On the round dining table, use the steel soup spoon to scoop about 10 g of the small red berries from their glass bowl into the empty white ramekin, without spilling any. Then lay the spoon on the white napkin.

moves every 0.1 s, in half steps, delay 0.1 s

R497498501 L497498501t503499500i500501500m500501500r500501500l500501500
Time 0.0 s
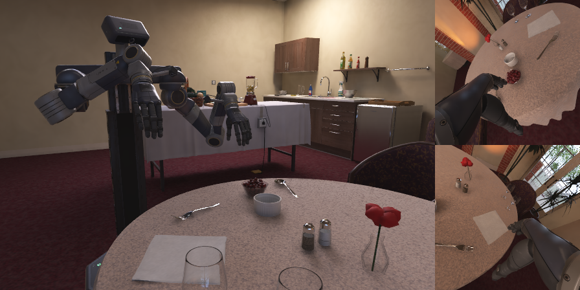C511 R454532461500600500539500408096t515488623i521606624m504606625r487607622l472604602e373515485 L517557554500600500461500592096t515512623i521394624m504394625r487393622l472396602e496564627

Lt500486501m500515500r500510501l500510505
Lt498476502i501515503m500518501r500518503l500508504
Lt498467501i501518503m499514502r500518502
Lt500474500i500518503m499517498r500513500l501504502
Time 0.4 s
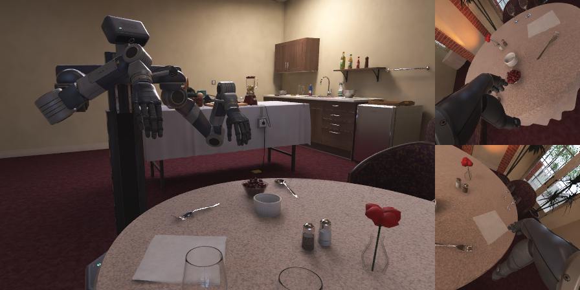C511 R454532461500600500539500408096t515488623i521606624m504606625r487607622l472604602e373515485 L517557554500600500461500592073t515494625i522404626m504409626r487407624l472404606e496564627

Li499518500m500517497r500508499
Li499515499m501517496r500506498
Li500511499m501516495r500505498
Li500508498m501515494r500503499
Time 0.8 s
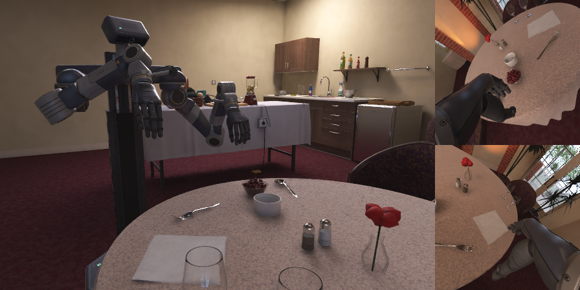C511 R454532461500600500539500408096t515488623i521606624m504606625r487607622l472604602e373515485 L517557554500600500461500592031t515473625i521426627m504429623r488419622l473407608e496564627

Lm500515493
Lm500514492
Li500501500m501513491
Lm501512490
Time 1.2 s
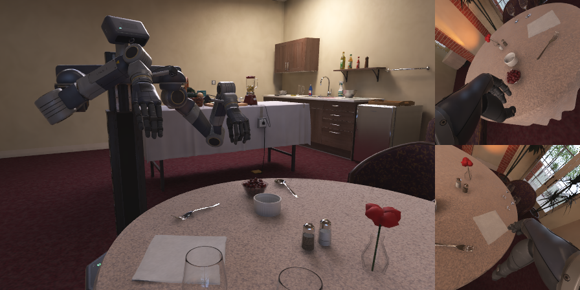C511 R454532461500600500539500408096t515488623i521606624m504606625r487607622l472604602e373515485 L517557554500600500461500592017t515473625i521432625m504449613r488421622l473407608e496564627

Lm500511490
Lm500510490
Lm501507493
L495498502
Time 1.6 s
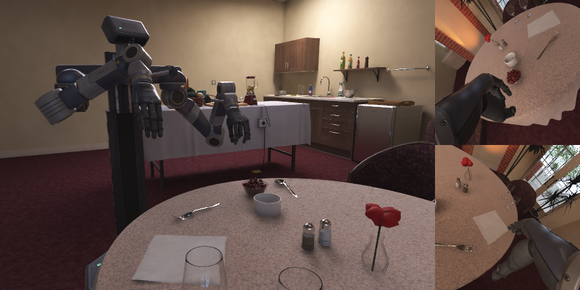C511 R454532461500600500539500408096t515488623i521606624m504606625r487607622l472604602e373515485 L517557554500600500461500592010t515473625i521433626m505463600r488421622l473407608e496564627

hold
hold
hold
R497504501 L497502501
R497514501e500516500 L497514501e503514499
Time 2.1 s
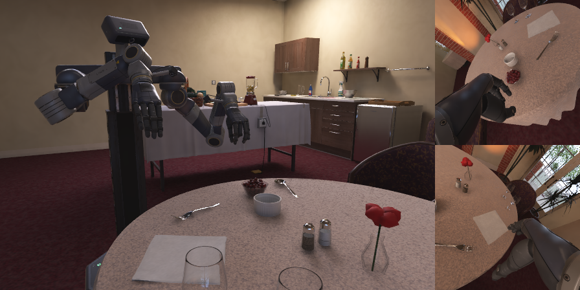C511 R454532461500600500539500408096t515488623i521606624m504606625r487607622l472604602e373515485 L517557554500600500461500592009t515473625i521433626m506465598r488421622l473407608e496564627

R497530501e500532500 L497528501e504530500
R497542501e500544500 L497540501e501542498
R497550501e498550499 L498550499e492550499
R497548501e498548499 L497548501e492548499
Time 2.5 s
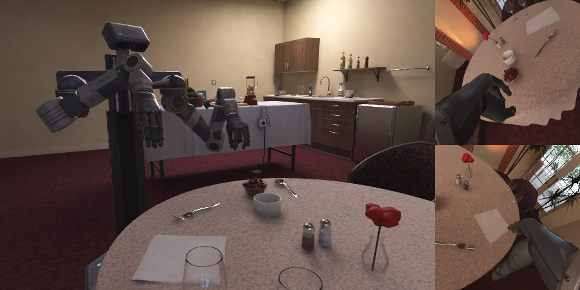C511 R454540461500600500539500408096t515488623i521606624m504606625r487607622l472604602e373521485 L517565554500600500461500592009t515473625i521433626m506465598r488421622l473407608e496571627

R497540501e500542500 L497540501e498542499
R497536501e500538500 L499536502e503538499
R497538501e500540500 L499538502e503538499
R497538501e500540500 L497538501e503538499
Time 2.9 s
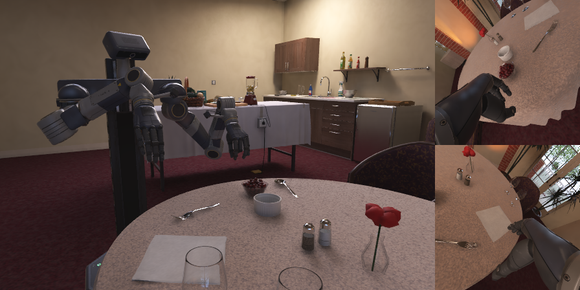C511 R454549461500600500539500408096t515488623i521606624m504606625r487607622l472604602e373531485 L517575554500600500461500592009t515473625i521433626m506465598r488421622l473407608e495581627

R497536501e500540500 L497536501e503538499
R497536501e500538500 L497536501e503538499
R497530501e502534501 L497530501e509532499
R497516501e502524501 L497516501e513520499
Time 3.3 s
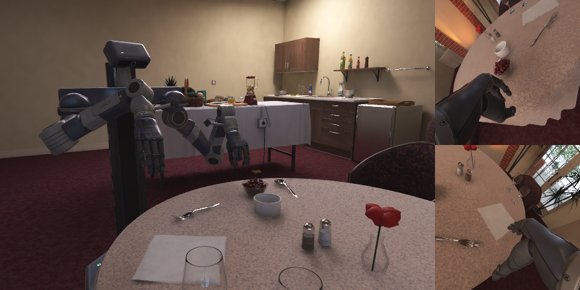C511 R454558461500600500539500408096t515488623i521606624m504606625r487607622l472604602e373540485 L517583554500600500461500592009t515473625i521433626m506465598r488421622l473407608e495589627

hold
hold
hold
hold
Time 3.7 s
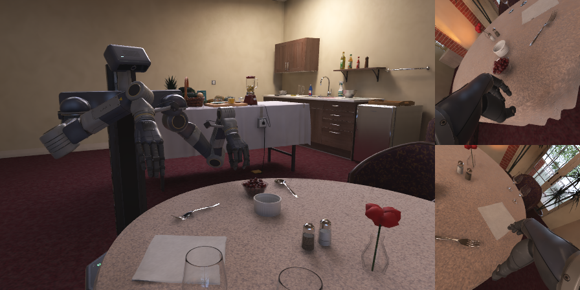C511 R454559461500600500539500408096t515488623i521606624m504606625r487607622l472604602e373543485 L517584554500600500461500592009t515473625i521433626m506465598r488421622l473407608e497592627

hold
L506496502499508497500
L514494502499516497500
L523494501499524497500
L531492498498530495500
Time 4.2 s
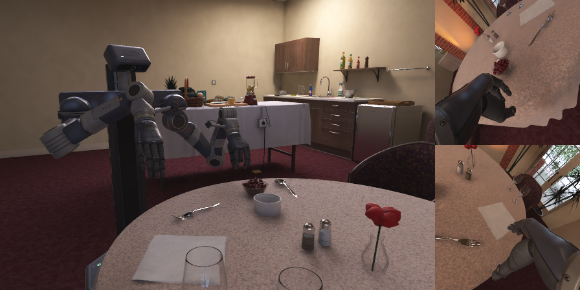C511 R454559461500600500539500408096t515488623i521606624m504606625r487607622l472604602e373543485 L519584555501600500466500594009t515473625i521433626m506465598r488421622l473407608e497591627

L537492494496534494500
L539494490498534495500
L540494487498534495500
L541494485498534495500
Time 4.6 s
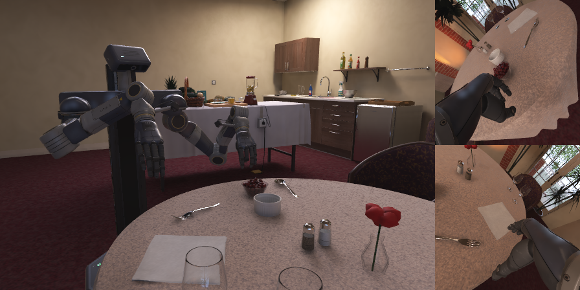C511 R454559461500600500539500408096t515488623i521606624m504606625r487607622l472604602e373543485 L527583553504600498490503600009t515473625i521433626m506465598r488421622l473407608e501588626

L545496482498534495500
L545498480496534494500e530468485
L544498477496532494500
L545498476498532495500
